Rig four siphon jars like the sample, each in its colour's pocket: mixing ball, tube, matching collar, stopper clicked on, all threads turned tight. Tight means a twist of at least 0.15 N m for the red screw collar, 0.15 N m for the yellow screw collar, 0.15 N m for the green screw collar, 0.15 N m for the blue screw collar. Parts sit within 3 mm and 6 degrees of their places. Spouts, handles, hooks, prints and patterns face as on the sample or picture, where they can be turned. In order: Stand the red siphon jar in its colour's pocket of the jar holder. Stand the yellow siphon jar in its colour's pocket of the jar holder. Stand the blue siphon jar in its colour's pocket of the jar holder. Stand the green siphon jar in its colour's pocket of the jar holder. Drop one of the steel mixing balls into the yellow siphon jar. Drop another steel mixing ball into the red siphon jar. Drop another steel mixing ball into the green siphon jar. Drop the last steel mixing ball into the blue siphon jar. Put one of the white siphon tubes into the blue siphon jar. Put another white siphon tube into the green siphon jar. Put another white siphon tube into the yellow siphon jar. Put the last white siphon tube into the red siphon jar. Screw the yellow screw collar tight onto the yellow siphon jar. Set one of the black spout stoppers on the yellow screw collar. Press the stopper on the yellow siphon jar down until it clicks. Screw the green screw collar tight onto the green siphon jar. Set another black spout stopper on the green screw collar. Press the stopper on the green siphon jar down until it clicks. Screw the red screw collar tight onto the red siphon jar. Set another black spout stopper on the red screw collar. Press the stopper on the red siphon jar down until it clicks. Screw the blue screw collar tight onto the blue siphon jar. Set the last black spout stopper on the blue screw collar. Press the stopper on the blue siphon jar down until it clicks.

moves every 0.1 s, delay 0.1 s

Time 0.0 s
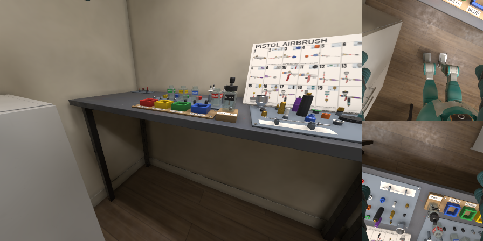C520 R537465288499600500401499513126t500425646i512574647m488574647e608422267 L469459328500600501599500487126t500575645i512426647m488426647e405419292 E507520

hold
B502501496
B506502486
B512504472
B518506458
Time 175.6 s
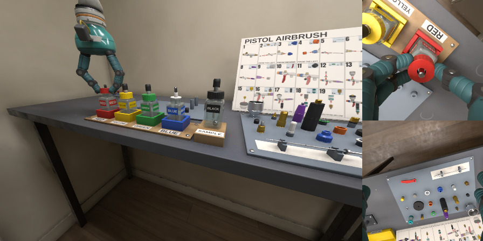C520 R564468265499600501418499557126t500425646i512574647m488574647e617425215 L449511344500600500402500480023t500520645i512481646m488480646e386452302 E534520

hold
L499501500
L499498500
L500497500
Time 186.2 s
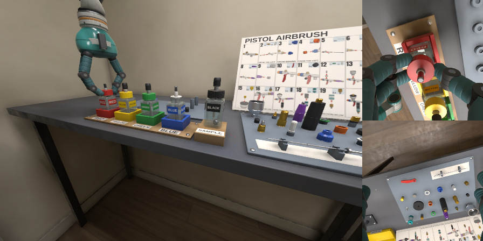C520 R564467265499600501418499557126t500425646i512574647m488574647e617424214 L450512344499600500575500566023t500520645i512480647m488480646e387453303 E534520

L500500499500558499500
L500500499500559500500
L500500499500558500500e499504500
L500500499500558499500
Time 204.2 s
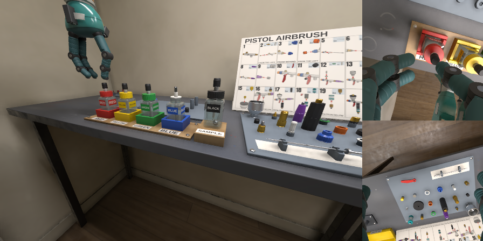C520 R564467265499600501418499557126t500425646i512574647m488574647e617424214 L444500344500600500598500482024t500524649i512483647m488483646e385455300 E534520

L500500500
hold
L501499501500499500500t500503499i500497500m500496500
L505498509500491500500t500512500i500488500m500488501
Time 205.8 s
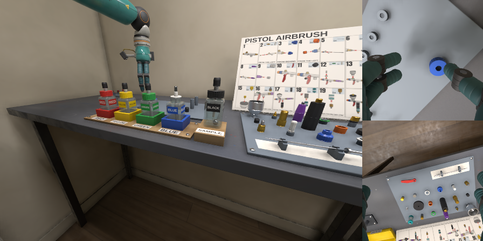C520 R564467265499600501418499557126t500425646i512574647m488574647e617424215 L468515388500600499475501597052t500535646i512466647m488466646e418444331 E534520

L509518518501481500500
L503510508501492500500
L501503502
hold
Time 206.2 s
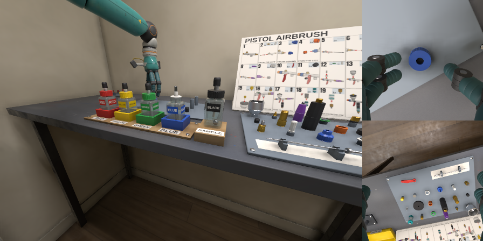C520 R564467265499600501418499557126t500425646i512574647m488574647e617424214 L472521395500600500450500587052t500535646i512466647m488466646e429447336 E534520

hold
L500509499t500495500i500505500m500504500
L500516498m500505500
L500516498t500494500i500505500
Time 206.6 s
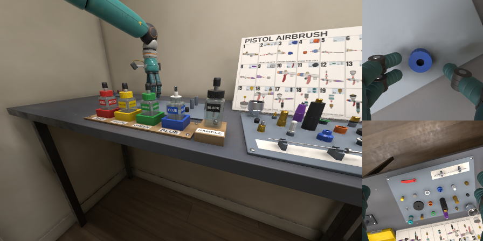C520 R564467265499600501418499557126t500425646i512574647m488574647e617424215 L472523395500600500451500587048t500533646i512468647m488468646e429447336 E534520

L501510499t500494500i500506500m500505500
L500505500t500494500i500506500m500505500
Lt500494500i500506500m500505500
Lt500494500i500506500m500505500
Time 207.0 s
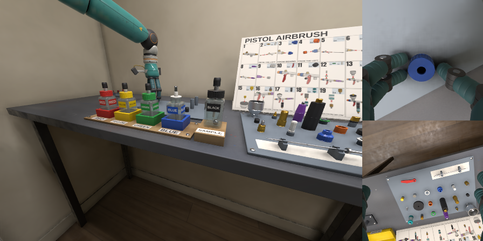C520 R564467265499600501418499557126t500425646i512574647m488574647e617424214 L472527395500600500451500587034t500526646i512475647m488474646e429449337 E534520

Lt500494500i500506500m500505500
Lt500494500i500506500m500505500
Lt500499499i500501499m500501500
Lt500491496i500507497m500505498
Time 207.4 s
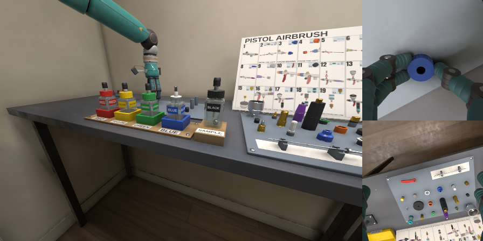C520 R564467265499600501418499557126t500425646i512574647m488574647e617424214 L472527395500600500451500587026t500521646i512479647m488478647e429449337 E534520

L500499499t500483493i500513495m500511496
L502491496500499500500t500477490i500518494m500516494
L505482489500497500500
L510479474500494500500t500479491
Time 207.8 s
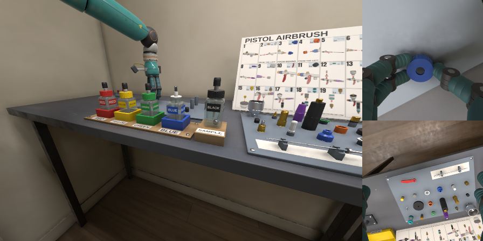C520 R564467265499600501418499557126t500425646i512574647m488574647e617424214 L473524393500600500449500586023t500519645i512480646m488479646e428448336 E534520

L516479460499491500500e484486489
L519481453499490501500e486486489
L520483450500488501500e487490490
L520484449500487500500e489491491
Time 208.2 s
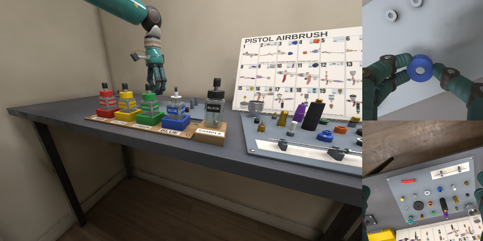C520 R564468265499600501418499557126t500425646i512574647m488574647e617424214 L480516376500600501438499579023t500519645i512480647m488479646e422443332 E534520

L520483450499487500500e493493494
L521483450499486500500e498493496
L521484450499486500500
L521483449499486500500
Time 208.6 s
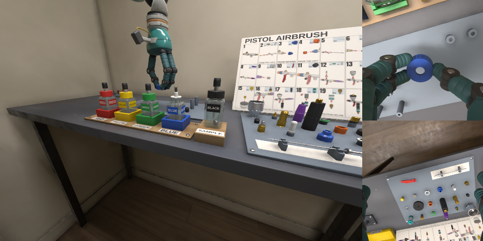C520 R564468265499600500418499557126t500425646i512574647m488574647e617425214 L489508353500600501423499564023t500519645i512480647m488479646e418439329 E534520

L520483450499487500500
L520485450499488500500
L519488453499490500500
L515495464499493500500e515487501
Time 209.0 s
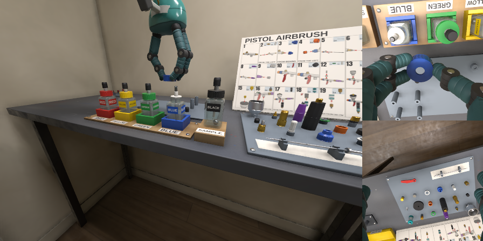C520 R564467265499600501418499557126t500425646i512574647m488574647e617424215 L497501331500600501413499549023t500519645i512480647m488479646e422435329 E534520

L509503478499496500500
L504504490
hold
L500500500
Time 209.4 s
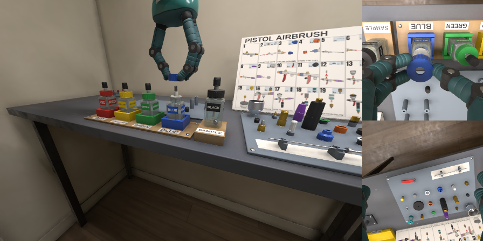C520 R564467265499600501418499557126t500425646i512574647m488574647e617424215 L501501322499600500410500544023t500519645i512480647m488479646e427431329 E534520

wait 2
L500503500
L499506500500501500500
L499510500
L500514500500501500500
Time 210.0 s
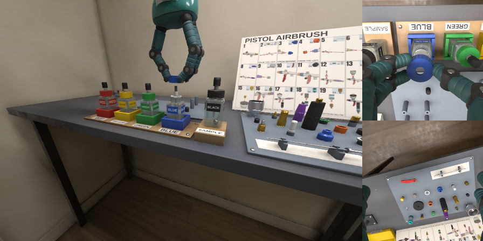C520 R564467265499600501418499557126t500425646i512574647m488574647e617424215 L501502322500600500411500545023t500519645i512480647m488479646e427432330 E534520

L500515500
L500512501
L500507500
hold
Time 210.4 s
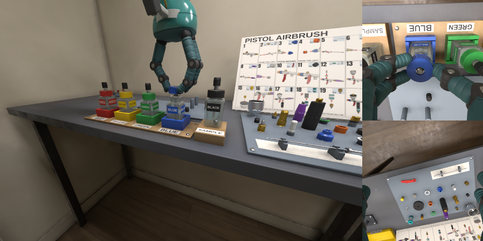C520 R564467265499600501418499557126t500425646i512574647m488574647e617424215 L501508322499600500411500546023t500519645i512480647m488479646e428433331 E534520

hold
L500500500
L500501500
L500504499t500480492m500516495
L500505499
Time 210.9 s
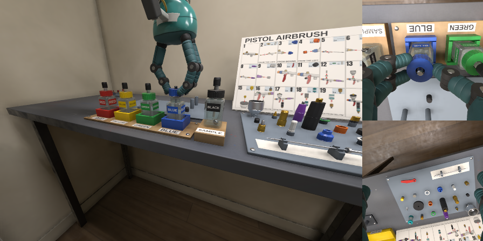C520 R564467265499600501418499557126t500425646i512574647m488574647e617424215 L501510322500600500411500546023t500519645i512480647m488479646e428434331 E534520

L500505500
L500504500
hold
hold
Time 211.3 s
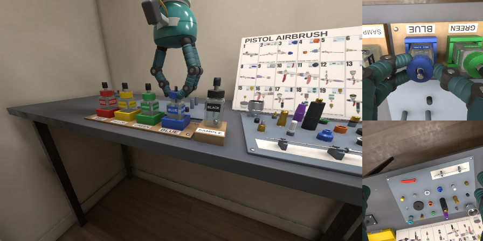C520 R564467265499600501418499557126t500425646i512574647m488574647e617424215 L501510322500600500411500546023t500519645i512480647m488479646e429434331 E534520

hold
hold
hold
hold
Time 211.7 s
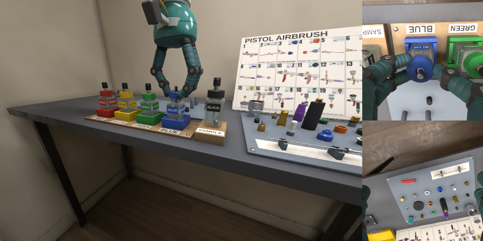C520 R564467265499600501418499557126t500425646i512574647m488574647e617424215 L501510322500600500411500546023t500519645i512480647m488479646e429434331 E534520

hold
hold
hold
L499500500
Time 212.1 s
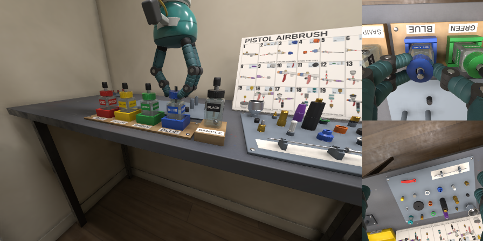C520 R564467265499600501418499557126t500425646i512574647m488574647e617424215 L501510322500600500411500546023t500519645i512480647m488479646e429434331 E534520

L499497500
L500496500
L500496500
L500498500
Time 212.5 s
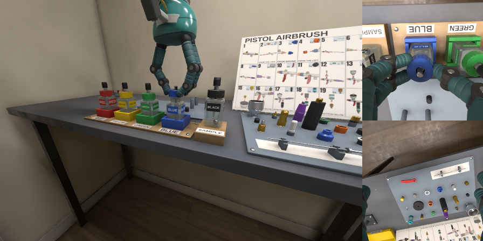C520 R564467265499600501418499557126t500425646i512574647m488574647e617424215 L501509322500600500411500546023t500519645i512480647m488479646e428434331 E534520

hold
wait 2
L501501501
L501503501
L500505500
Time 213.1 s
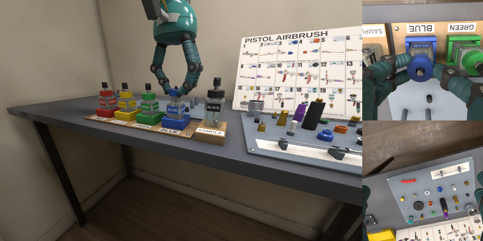C520 R564467265499600501418499557126t500425646i512574647m488574647e617424215 L501509322500600500411500546023t500519645i512480647m488479646e428434331 E534520

L499505500
L499505500
hold
hold
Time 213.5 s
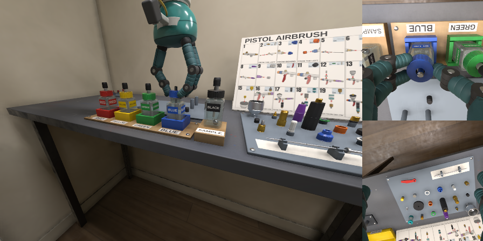C520 R564467265499600501418499557126t500425646i512574647m488574647e617424215 L501510322500600500411500546023t500519645i512480646m488479646e428434331 E534520

hold
hold
hold
L500501500
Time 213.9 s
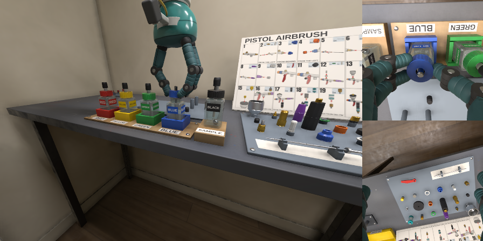C520 R564467265499600501418499557126t500425646i512574647m488574647e617424215 L501510322500600500411500546023t500519645i512480646m488479646e428434331 E534520

L500498500
L500497500
L500497500
L500498500
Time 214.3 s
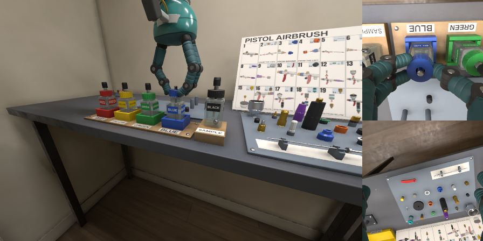C520 R564467265499600501418499557126t500425646i512574647m488574647e617424214 L501509322500600500411500546023t500519645i512480647m488479646e428434331 E534520

L500499500
hold
hold
L499500499
L499501498
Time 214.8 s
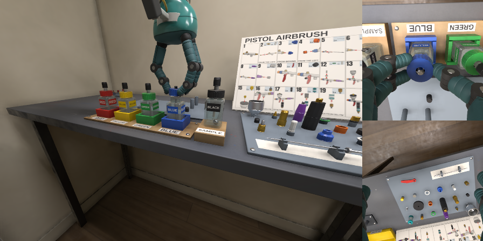C520 R564467265499600501418499557126t500425646i512574647m488574647e617424215 L501509322500600500411500546023t500519645i512480647m488479646e428434331 E534520

L499503499
L500505500t500481492i500518493m500516494
L500505500
L500505500
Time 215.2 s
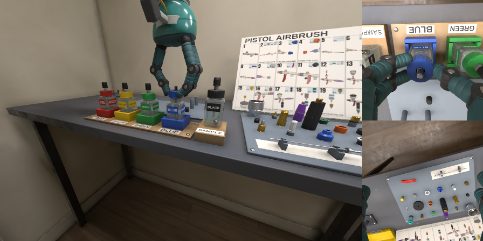C520 R564467265499600501418499557126t500425646i512574647m488574647e617424215 L500510322500600500411500546023t500519645i512480646m488479646e428434331 E534520

hold
hold
hold
hold
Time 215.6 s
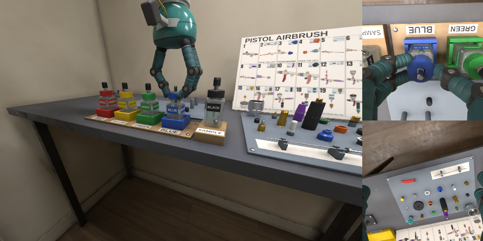C520 R564467265499600501418499557126t500425646i512574647m488574647e617424215 L500511322500600500411500546023t500520645i512480646m488479646e428435331 E534520

hold
L500501500500510500500e500496499
L500501500500522500500
L500501500500536500500
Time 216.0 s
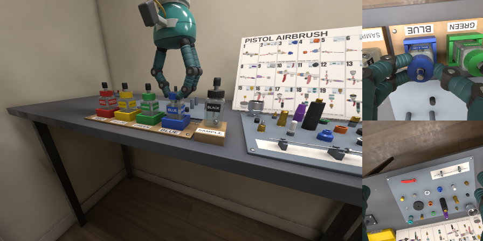C520 R564467265499600501418499557126t500425646i512574647m488574647e617424215 L500511322500600500416500555023t500520645i512480646m488479646e428434331 E534520

L501501501500548500500
L501501501500554500500
L501501500500555500500e501501501
L501501500499555500500
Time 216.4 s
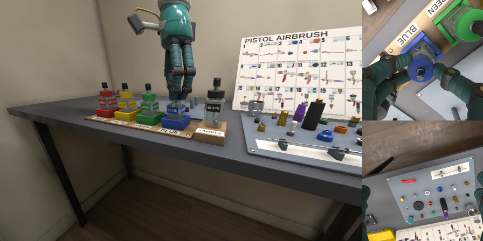C520 R564467265499600501418499557126t500425646i512574647m488574647e617424214 L501511322500600500474500596023t500520645i512480646m488479646e428436332 E534520

L501501500499555500500
L501501499500554500500e500503502
L502501499500555500500
L502501498499555500500e503500501
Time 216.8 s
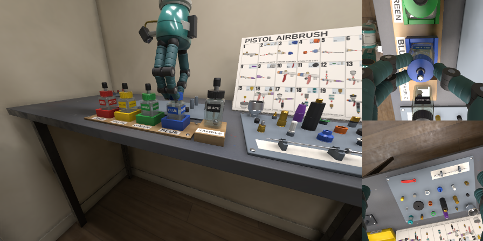C520 R564467265499600501418499557126t500425646i512574647m488574647e617424214 L502511322500600500563500578023t500520645i512480646m488479646e429437333 E534520

L501501498499555500500
L500501498500555499500
L500502498500555499500
L500502498499555500500e501501501
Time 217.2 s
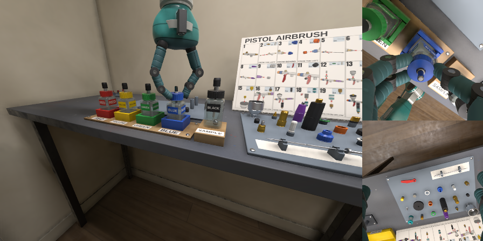C520 R564467265499600501418499557126t500425646i512574647m488574647e617424214 L502511321500600500599500516023t500520645i512480646m488479646e429438333 E534520

L500501498499554500500
L500501498500555500500
L499502498500555500500
L499502498499554500500e499501500
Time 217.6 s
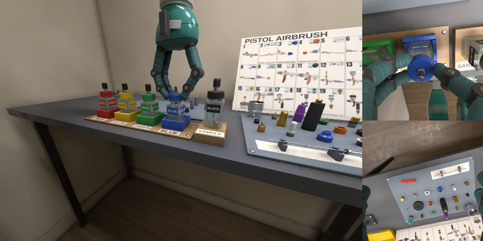C520 R564468265499600501418499557126t500425646i512574647m488574647e617425214 L502512321500600501578501438023t500520645i512480646m488479646e429439334 E534520

L498501498499555500500
L498501498499555500500
L498502499499555500500
L498502500499555500500e498501500
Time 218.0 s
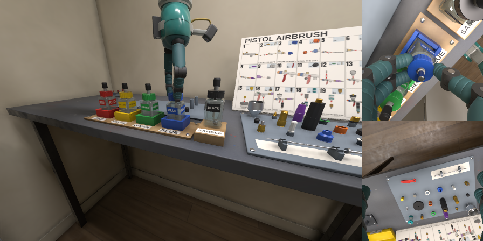C520 R564467265499600501418499557126t500425646i512574647m488574647e617424214 L501511320500600500506500400023t500520645i512480646m488479645e429440334 E534520

L498501500499554500500
L498501500499555500500
L497502500499555500500
L498502501499555500500e497502500
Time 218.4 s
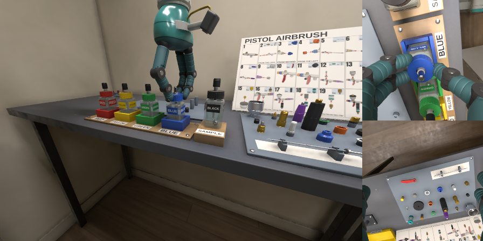C520 R564468265499600501418499557126t500425646i512574647m488574647e617425214 L501512321500600500430500428023t500520645i512480646m488479645e428442334 E534520

L498501501499553500500
L498501500500541500500
L499501501500527501500
L499501501500514501500
